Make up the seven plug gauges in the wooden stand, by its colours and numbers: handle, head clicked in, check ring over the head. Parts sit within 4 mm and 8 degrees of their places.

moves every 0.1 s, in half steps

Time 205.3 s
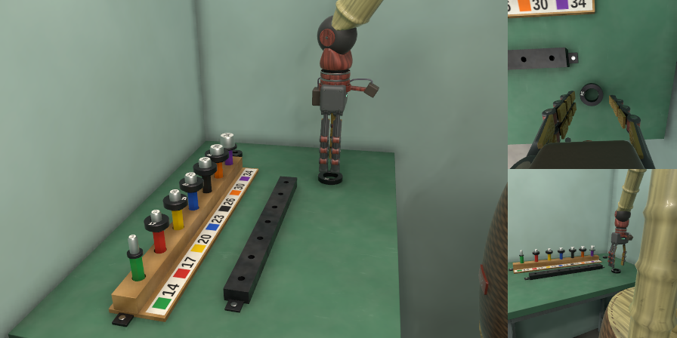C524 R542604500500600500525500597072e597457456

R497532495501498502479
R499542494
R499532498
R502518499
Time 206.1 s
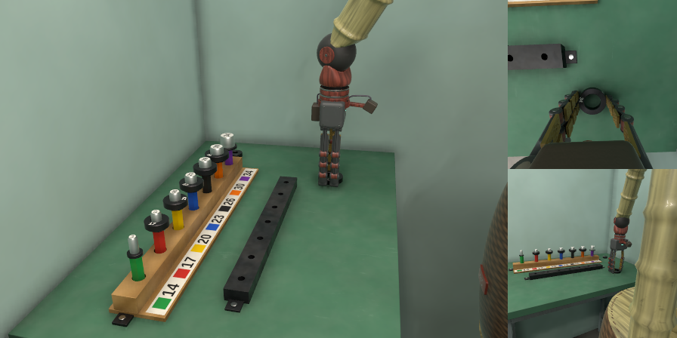C524 R541612500499600500525500597057e593462459

R501496497500500500493
hold
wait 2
R487468501
R467442503500500500504
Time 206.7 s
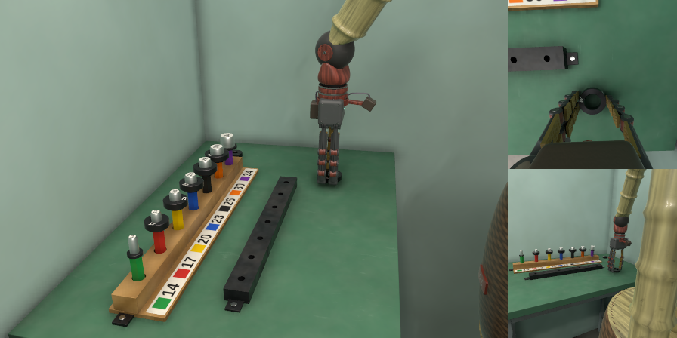C524 R539609500499600500525500597057e593461458

R438428508
R417436508
R403442511
R401446512
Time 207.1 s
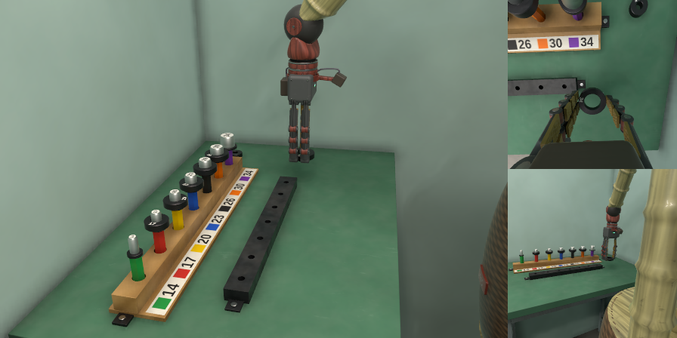C524 R522597502500600500525500597057e590460456

R403448511
R403446511
R403446511
R403446511
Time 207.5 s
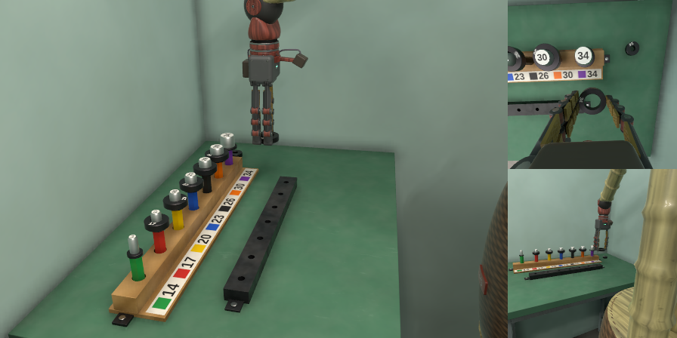C524 R501587505500600500525500597057e581465457

R403448511
R407454511
R424474508
R447494505
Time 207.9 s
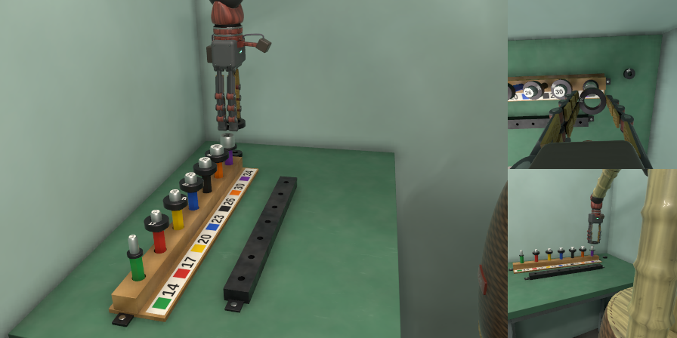C524 R483580507500600500525500597057e571473459

R476504502
R493502499
R502500499
hold
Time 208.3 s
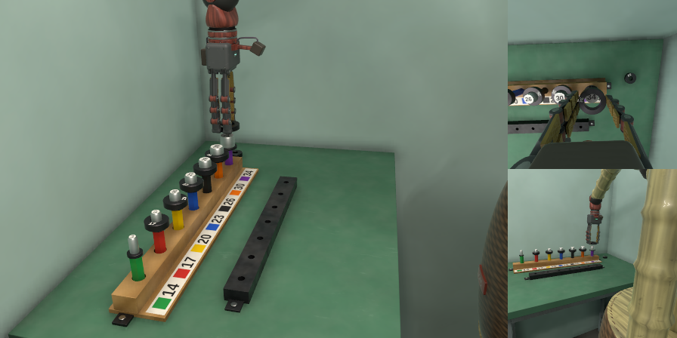C524 R481581507500600500525500597057e568475460

hold
hold
hold
hold
R502508496
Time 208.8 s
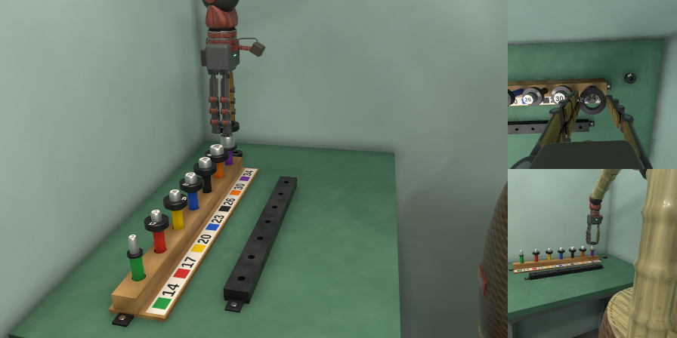C524 R481581507500600500525500597057e568475460

R500520496
R500528496499500498500
R501526497
R502528496
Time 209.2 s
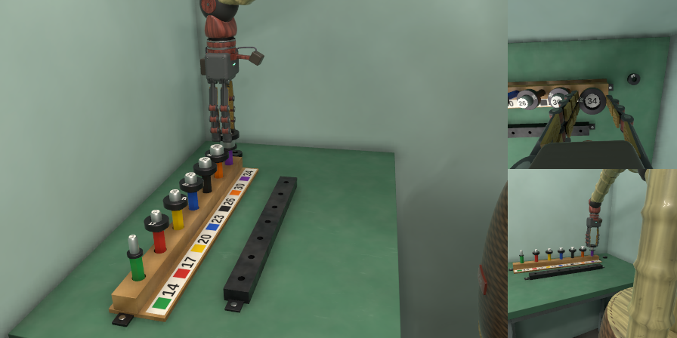C524 R481587507501600500525500597057e566478461

R503528498
R503518498
hold
hold
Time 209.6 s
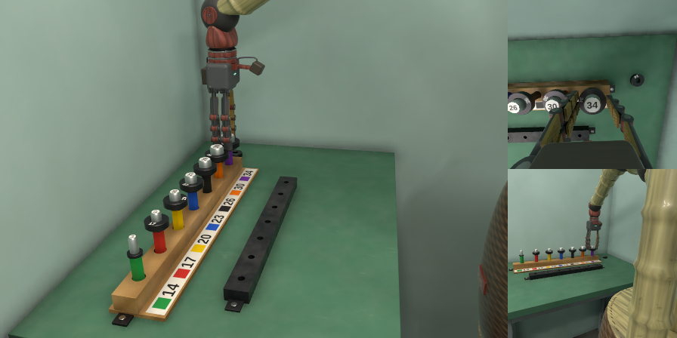C524 R481592507500600500525500597057e566480461

R501498497500500500510
R501498497500500500507
hold
hold
hold
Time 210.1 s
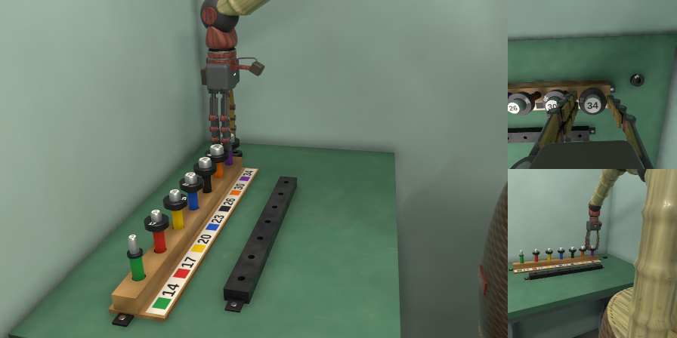C524 R481592507500600500525500597064e565480461

hold
hold
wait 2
R503466501
R503438505500500500488
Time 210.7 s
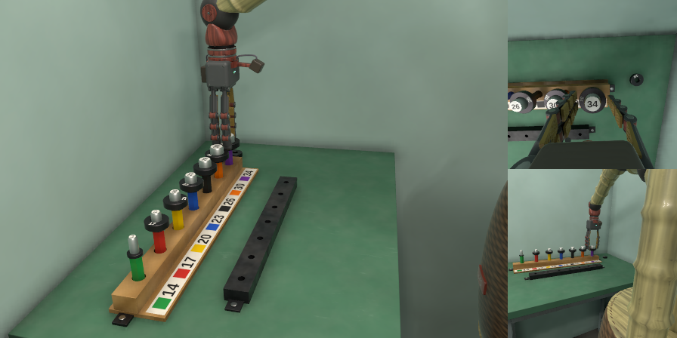C524 R481588507500600500525500597064e566479461

R503430530
R507452558
R508492583
R509528589
